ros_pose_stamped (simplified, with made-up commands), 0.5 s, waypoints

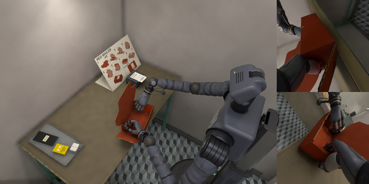R 605 -56 846, 28 5 -96, -17 99 0, 32, tips 16 26 124, 21 72 125, 4 75 125, -12 71 122, -28 73 109. L 583 157 869, 89 27 -37, -29 96 -2, 0, tips 14 -50 121, 20 -61 127, 3 -60 128, -12 -44 119, -28 -52 109. Base. Camera 135 765 2019, 36 -59 -73, -84 -54 2
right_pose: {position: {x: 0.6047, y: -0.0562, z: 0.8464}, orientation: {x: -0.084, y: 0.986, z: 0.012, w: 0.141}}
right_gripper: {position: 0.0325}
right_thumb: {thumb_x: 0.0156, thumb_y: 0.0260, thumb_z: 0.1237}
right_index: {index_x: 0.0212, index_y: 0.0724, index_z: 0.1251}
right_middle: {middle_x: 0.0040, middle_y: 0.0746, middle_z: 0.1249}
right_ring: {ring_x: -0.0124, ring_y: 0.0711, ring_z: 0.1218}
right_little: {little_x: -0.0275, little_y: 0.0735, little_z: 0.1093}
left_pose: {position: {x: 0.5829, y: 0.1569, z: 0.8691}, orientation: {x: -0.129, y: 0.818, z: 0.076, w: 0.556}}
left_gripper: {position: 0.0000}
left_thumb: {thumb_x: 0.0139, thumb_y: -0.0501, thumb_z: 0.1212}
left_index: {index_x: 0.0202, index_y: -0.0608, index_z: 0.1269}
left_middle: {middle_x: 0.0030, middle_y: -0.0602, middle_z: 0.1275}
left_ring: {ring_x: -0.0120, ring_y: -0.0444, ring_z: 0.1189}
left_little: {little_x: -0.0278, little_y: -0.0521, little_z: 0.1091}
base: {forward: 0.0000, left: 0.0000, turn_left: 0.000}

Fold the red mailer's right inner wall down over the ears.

right_pose: {position: {x: 0.6112, y: -0.0610, z: 0.8402}, orientation: {x: -0.085, y: 0.977, z: 0.013, w: 0.193}}
right_gripper: {position: 0.0127}
right_thumb: {thumb_x: 0.0159, thumb_y: 0.0380, thumb_z: 0.1205}
right_index: {index_x: 0.0212, index_y: 0.0617, index_z: 0.1235}
right_middle: {middle_x: 0.0041, middle_y: 0.0678, middle_z: 0.1242}
right_ring: {ring_x: -0.0123, ring_y: 0.0662, ring_z: 0.1218}
right_little: {little_x: -0.0276, little_y: 0.0683, little_z: 0.1094}
left_pose: {position: {x: 0.5834, y: 0.1599, z: 0.8540}, orientation: {x: -0.126, y: 0.819, z: 0.084, w: 0.553}}
left_thumb: {thumb_x: 0.0208, thumb_y: -0.0812, thumb_z: 0.1011}
left_index: {index_x: 0.0195, index_y: -0.0324, index_z: 0.1144}
left_middle: {middle_x: 0.0047, middle_y: -0.0430, middle_z: 0.1193}
left_ring: {ring_x: -0.0130, ring_y: -0.0495, ring_z: 0.1215}
left_little: {little_x: -0.0278, little_y: -0.0521, little_z: 0.1092}
